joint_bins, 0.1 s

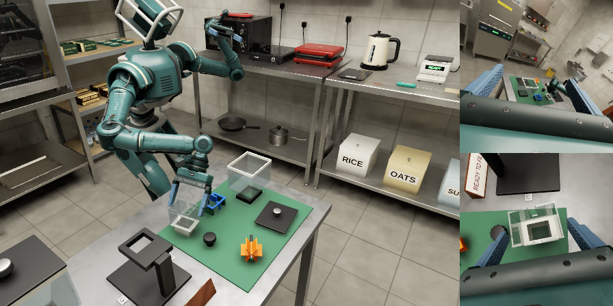R joints 61 65 -68 87 -137 102 113, 458 -546 97, -6 -63 -78, -100 9 1, 102. L joints 63 37 -2 144 73 -84 -128, 354 120 497, 69 -72 -7, -67 -68 30, 110. Torso joints 339. Base. Camera 868 -1193 738, -32 80 -51, 93 36 -2

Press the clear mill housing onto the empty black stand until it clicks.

125 129 127 125 127 121 126 204 128 128 128 128 128 128 128 255 128 128 128 128
